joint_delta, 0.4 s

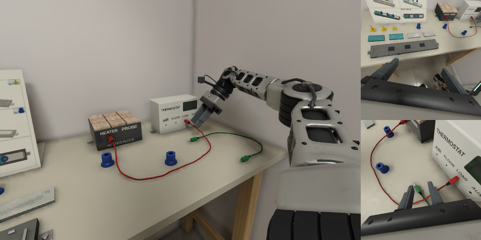R joints -31 105 27 49 -39 89 -83, 426 -583 71, 42 46 -78, 77 -64 3, 36. L joints 22 105 39 134 -48 72 18, 275 192 226, 56 -47 -68, -66 -75 -3, 110. Torso joints 232. Base. Head -52 20. Camera 98 -73 296, 58 -74 -34, -78 -62 0

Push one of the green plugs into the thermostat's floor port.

R300585546304635652298500 L500500500500500500500500 B500500500 E501500
